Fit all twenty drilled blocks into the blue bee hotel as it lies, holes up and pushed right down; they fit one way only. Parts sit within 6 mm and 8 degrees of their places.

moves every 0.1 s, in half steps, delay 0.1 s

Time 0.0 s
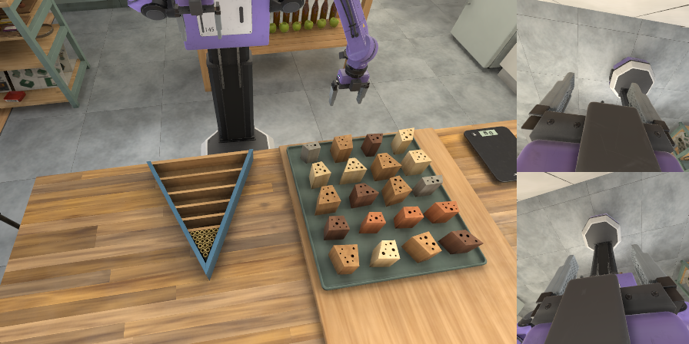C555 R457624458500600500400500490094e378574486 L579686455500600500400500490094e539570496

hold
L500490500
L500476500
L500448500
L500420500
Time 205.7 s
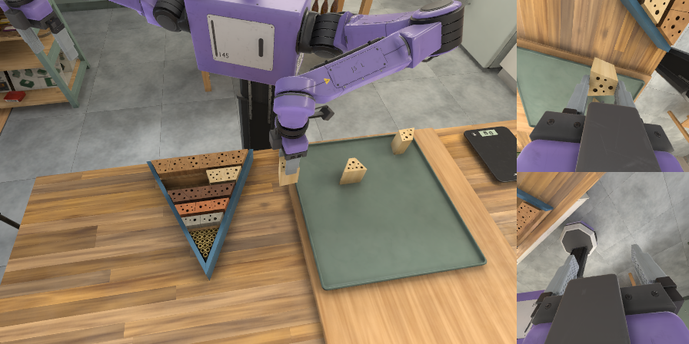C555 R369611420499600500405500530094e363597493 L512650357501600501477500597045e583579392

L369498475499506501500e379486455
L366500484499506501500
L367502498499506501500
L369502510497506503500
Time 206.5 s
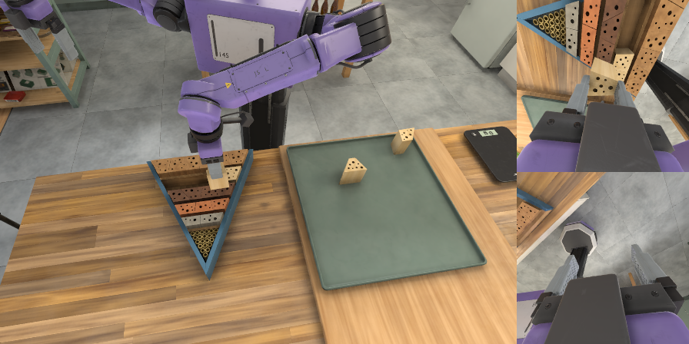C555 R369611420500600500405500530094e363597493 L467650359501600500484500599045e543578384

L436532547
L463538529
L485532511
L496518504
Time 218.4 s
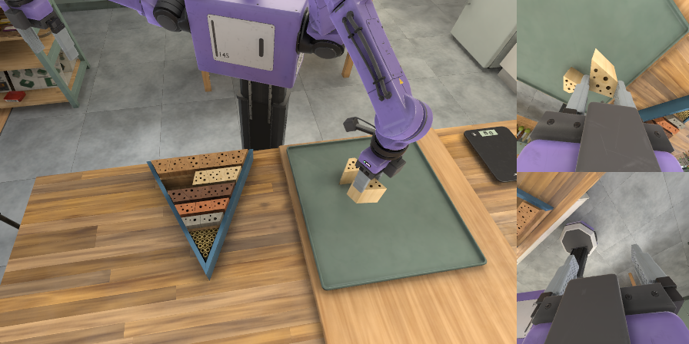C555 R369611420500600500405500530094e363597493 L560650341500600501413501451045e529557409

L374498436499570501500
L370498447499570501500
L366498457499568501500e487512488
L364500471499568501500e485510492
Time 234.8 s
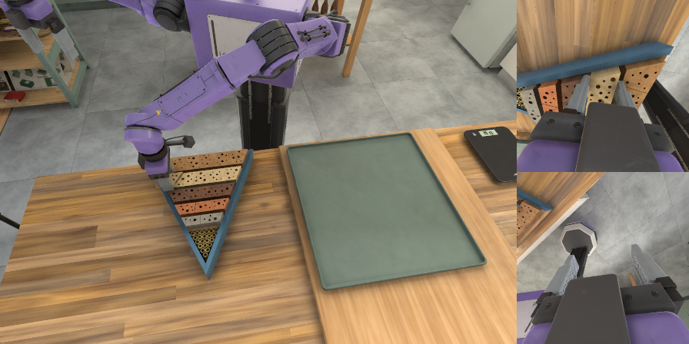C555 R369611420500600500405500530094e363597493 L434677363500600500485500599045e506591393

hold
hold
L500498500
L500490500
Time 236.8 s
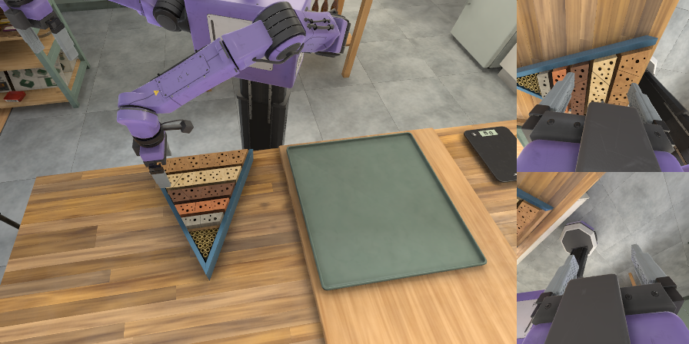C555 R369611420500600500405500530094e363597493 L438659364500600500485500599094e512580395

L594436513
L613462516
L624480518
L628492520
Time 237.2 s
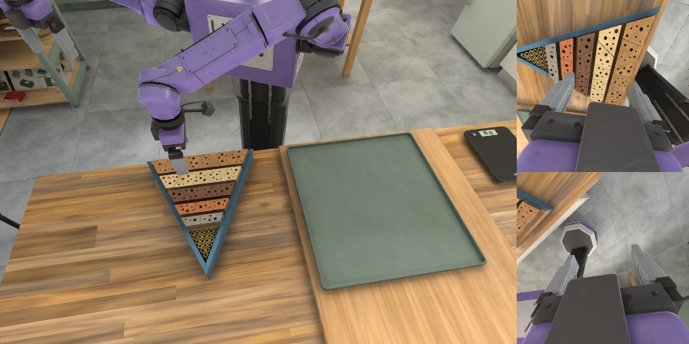C555 R369611420500600500405500530094e363597493 L455650366499600499485500599094e529567396

L631498519e615460507
L630500521
L631502519
L631502519
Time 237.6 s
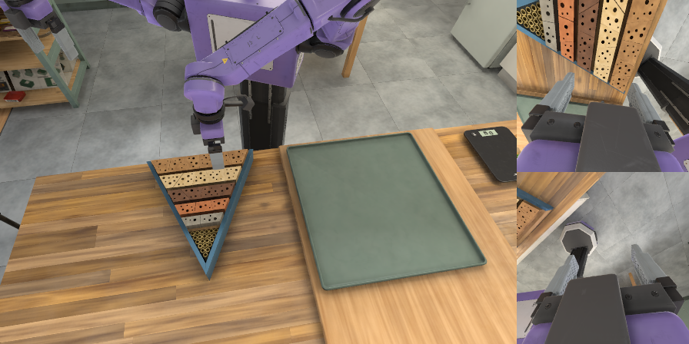C555 R369611420500600500405500530094e363597493 L477650370499600500485500599094e549561398

L631502519
L630502521e619500533
L625502520
L604502516
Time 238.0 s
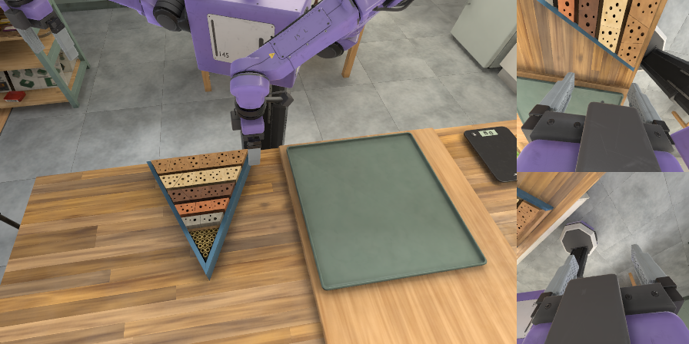C555 R369611420500600500405500530094e363597493 L500650373499600500485500599094e570560404

L576502512
L541502508
L519502503
hold
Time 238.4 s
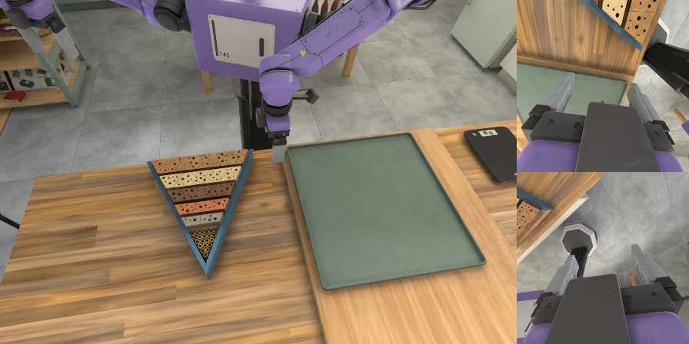C555 R369611420500600500405500530094e363597493 L510650374499600500485500599094e579561408

hold
hold
hold
hold
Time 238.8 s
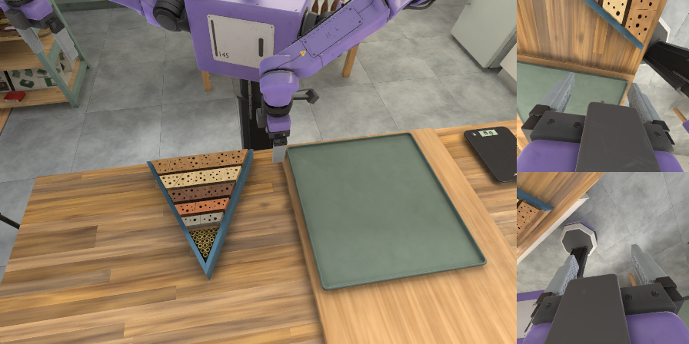C555 R369611420500600500405500530094e363597493 L510650374500600500485500599094e579561408

hold
hold
hold
hold
hold
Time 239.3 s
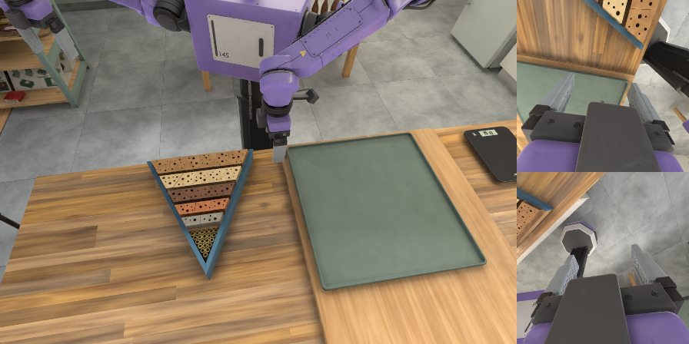C555 R369611420500600500405500530094e363597493 L510650374500600500485500599094e579561407

hold
hold
hold
hold
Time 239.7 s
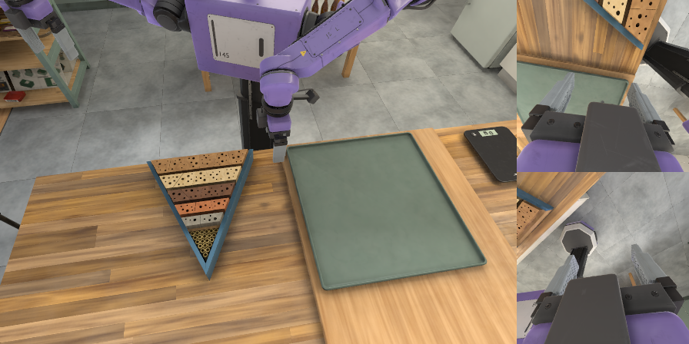C555 R369611420500600500405500530094e363597493 L510650374500600500485500599094e579561407

hold
hold
hold
hold
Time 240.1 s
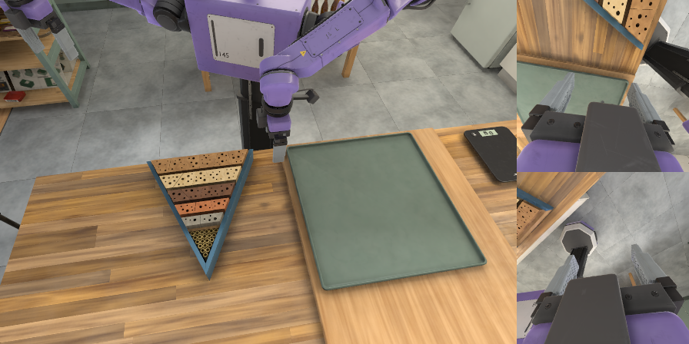C555 R369611420500600500405500530094e363597493 L510650374500600500485500599094e579561407

done
